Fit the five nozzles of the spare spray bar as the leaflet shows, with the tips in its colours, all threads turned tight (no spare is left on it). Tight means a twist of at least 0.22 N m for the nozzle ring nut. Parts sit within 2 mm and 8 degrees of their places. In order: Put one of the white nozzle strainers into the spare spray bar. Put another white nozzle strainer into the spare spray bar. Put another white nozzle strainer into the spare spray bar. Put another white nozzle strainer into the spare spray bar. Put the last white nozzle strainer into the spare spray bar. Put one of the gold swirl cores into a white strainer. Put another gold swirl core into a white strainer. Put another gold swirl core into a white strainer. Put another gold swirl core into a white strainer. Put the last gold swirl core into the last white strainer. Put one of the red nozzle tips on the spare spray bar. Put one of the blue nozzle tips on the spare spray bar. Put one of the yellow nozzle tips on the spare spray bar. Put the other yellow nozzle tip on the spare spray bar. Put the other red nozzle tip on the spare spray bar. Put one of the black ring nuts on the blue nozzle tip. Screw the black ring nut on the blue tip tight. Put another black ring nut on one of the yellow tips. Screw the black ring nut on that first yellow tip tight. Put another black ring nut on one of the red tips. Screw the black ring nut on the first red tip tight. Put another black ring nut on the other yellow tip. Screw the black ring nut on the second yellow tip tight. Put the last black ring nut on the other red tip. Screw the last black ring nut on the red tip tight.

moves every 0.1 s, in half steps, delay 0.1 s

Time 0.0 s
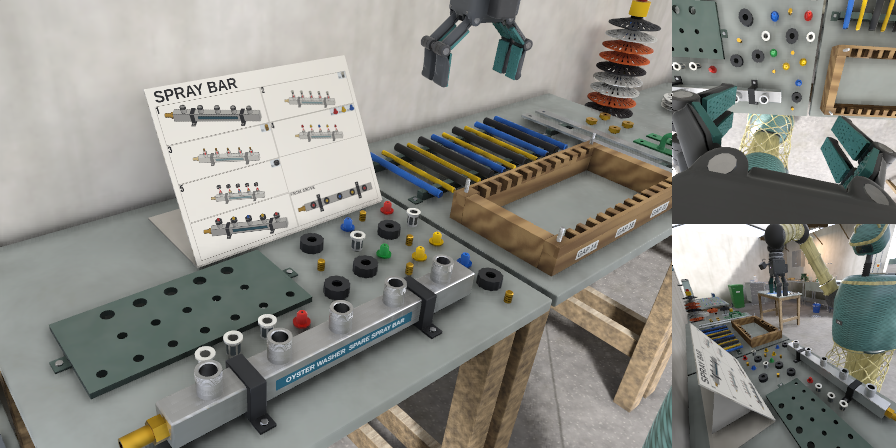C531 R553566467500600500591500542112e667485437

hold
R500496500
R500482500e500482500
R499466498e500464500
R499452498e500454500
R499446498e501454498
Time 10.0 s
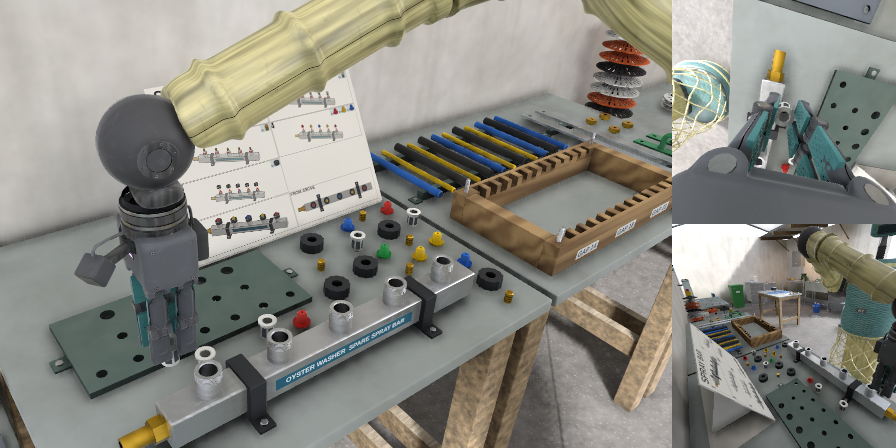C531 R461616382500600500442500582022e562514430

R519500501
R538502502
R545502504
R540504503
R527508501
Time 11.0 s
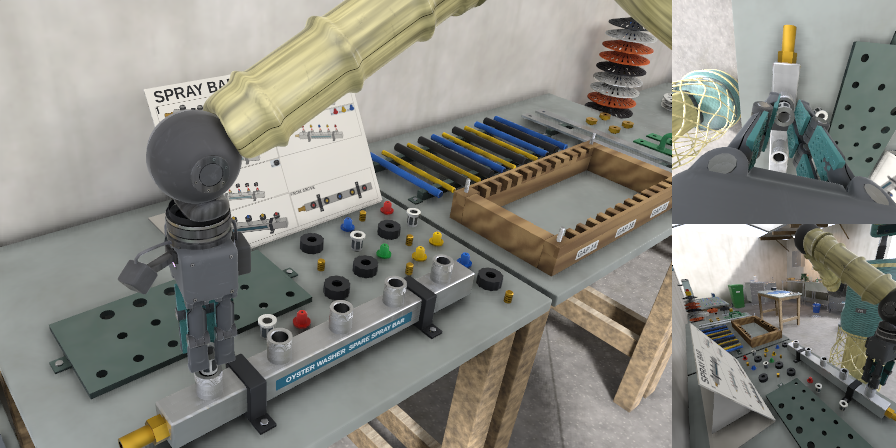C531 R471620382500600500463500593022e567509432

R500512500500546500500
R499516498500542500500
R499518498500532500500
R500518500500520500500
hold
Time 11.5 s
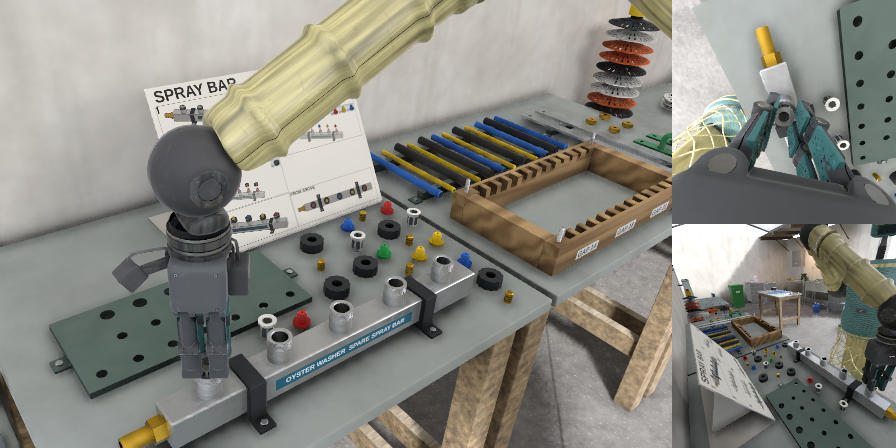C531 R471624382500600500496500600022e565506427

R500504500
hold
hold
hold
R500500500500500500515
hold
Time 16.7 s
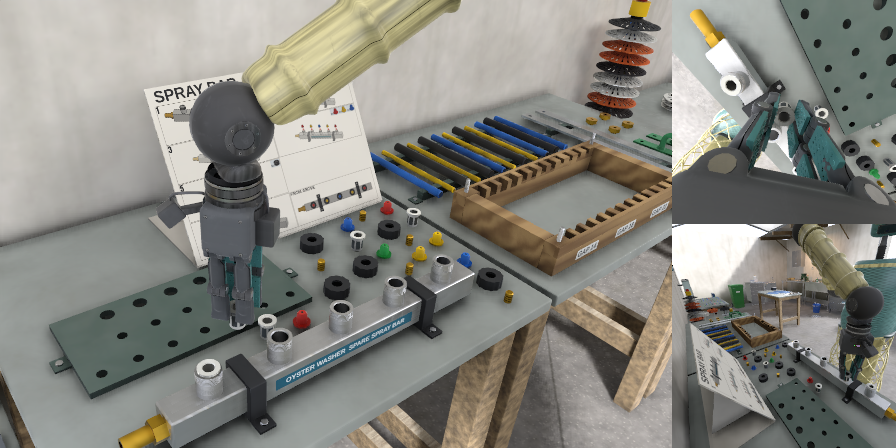C531 R480617401500600500517500599022e578499436

R512496497
hold
R500500500
hold
hold
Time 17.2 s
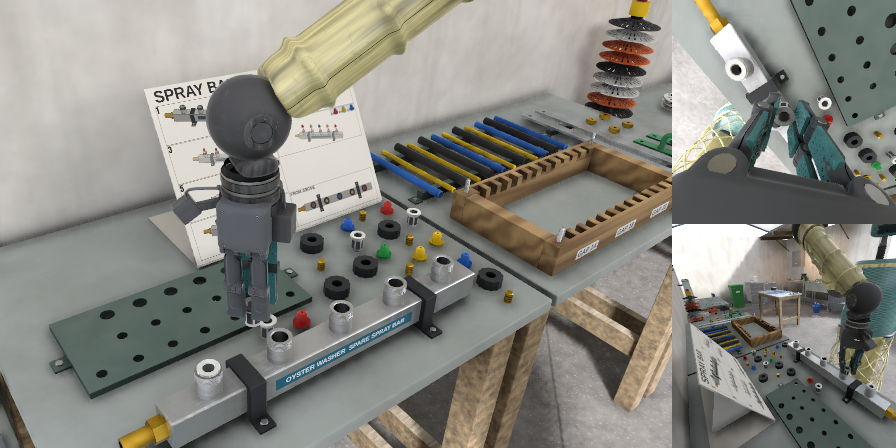C531 R482616400500600500517500599022e579498436

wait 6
R515500496
R533502491
R537502490
R533504491e517490508
R521506494
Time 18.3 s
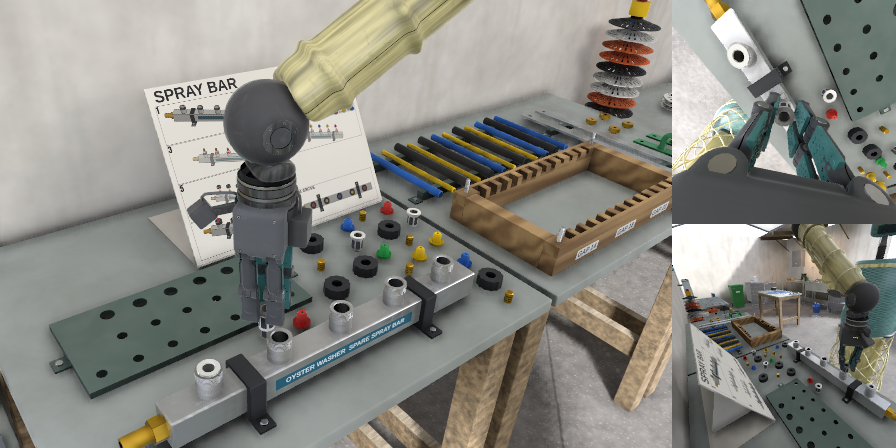C531 R488617399500600500517500599022e583495437

R512510497498504501500
R506512498500520500500
R502512499500536500500
R499510498500544500500
R499508498500546500500e492486473
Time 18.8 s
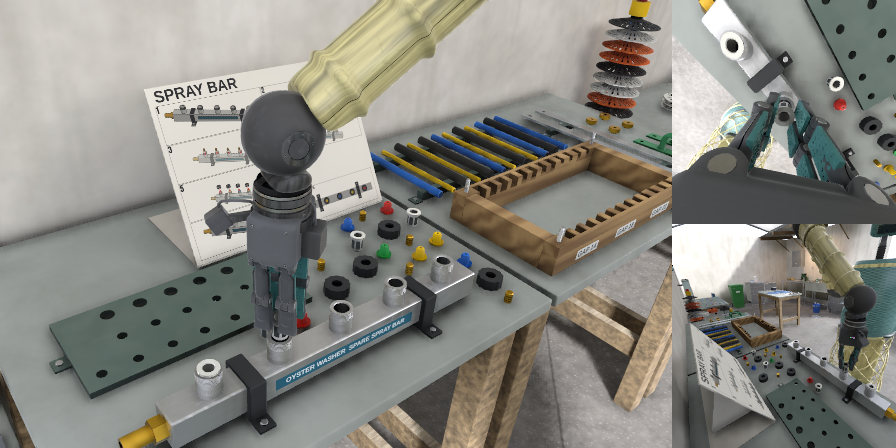C531 R491620398500600500535501594022e582492433

R500510500500546500500e492488473
R500516500500544500500e489490474
R500520500500534500500e488496479
R499518498500520500500e488500487
R502512499e492502494
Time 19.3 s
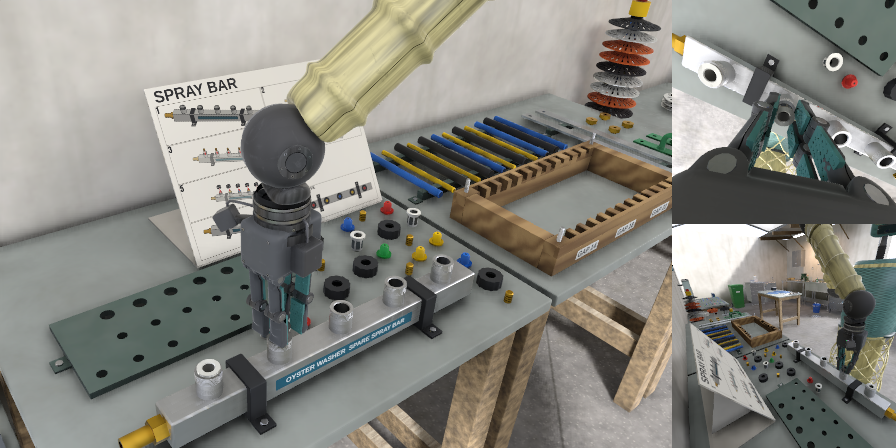C531 R491624398500600499567501574022e579490427

Re498500499
R500500500500500500500
hold
hold
hold
R500500500500500500515
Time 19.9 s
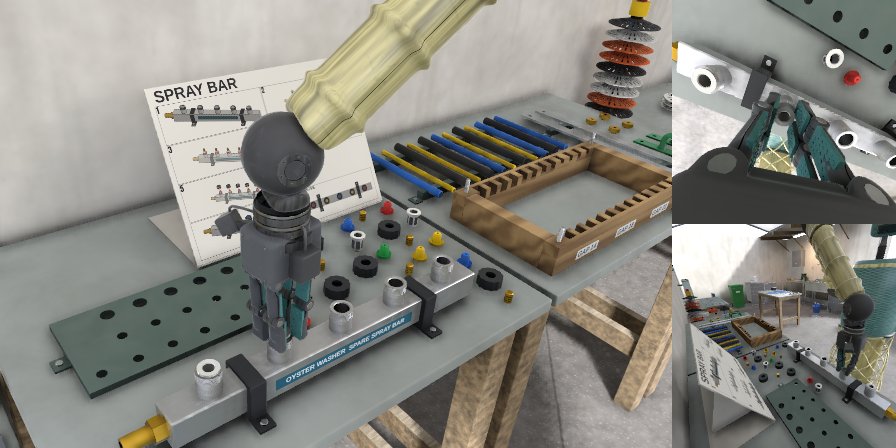C531 R491625398500600500568500573022e579490427

hold
hold
hold
R501492502
R500482506
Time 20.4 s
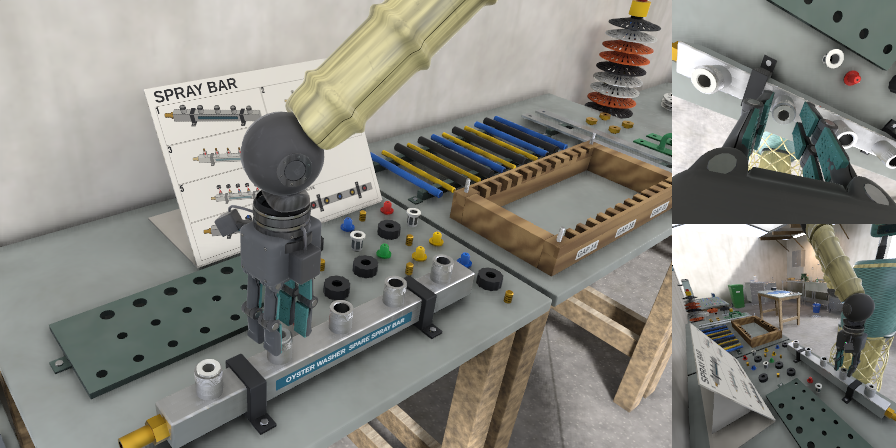C531 R491625398500600499568500573037e579490427

R494478524500500500507
R487486549500502500500
R481502572e508524537
R476520586500504500500e502538545
R480538583e492542540
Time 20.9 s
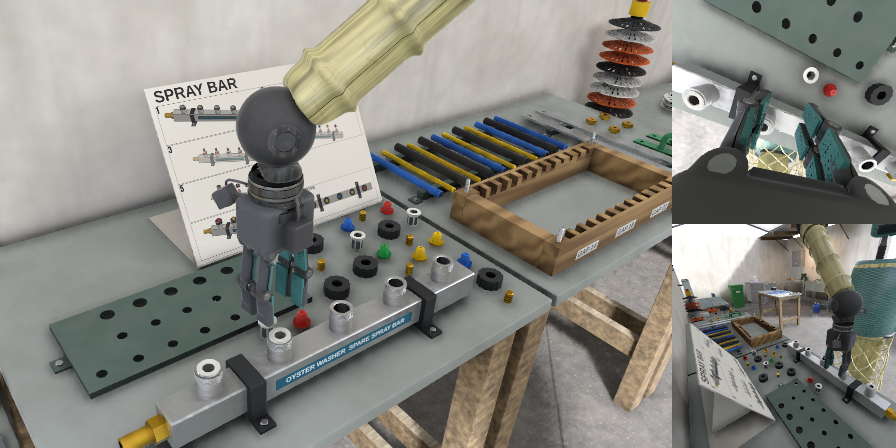C531 R487623413500600499569501572044e581494435

R485550564502504499500e485540529
R490548538e484534517
R494540516e485524506
R497526505e490512501
Re496504499
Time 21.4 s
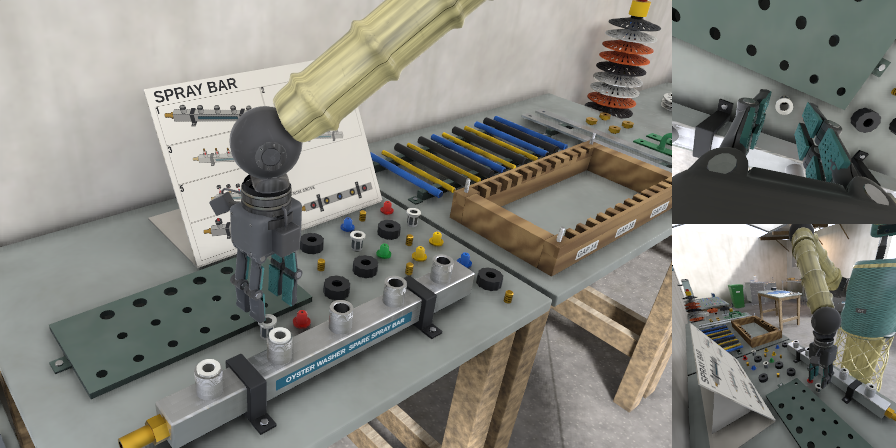C531 R484635423500600500571500571044e577503440

hold
hold
hold
hold
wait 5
R502512499
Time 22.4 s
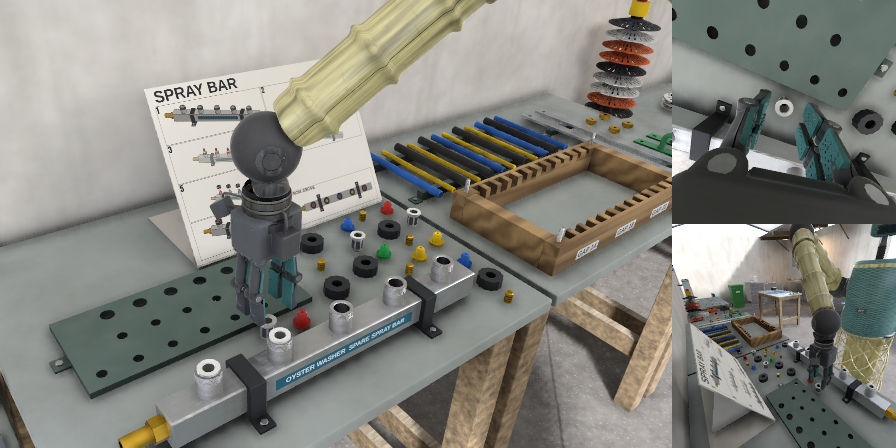C531 R484635423500600500571500571044e577503439

R502524499
R500530500
R500526500
R502518499
R502512499
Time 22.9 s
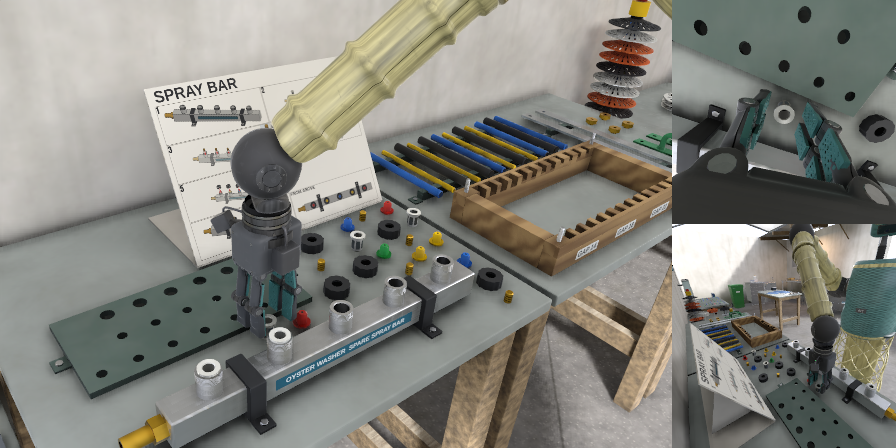C531 R485641423500600500571500571044e575506439

R500506500
hold
R500498500500500500475
hold
hold
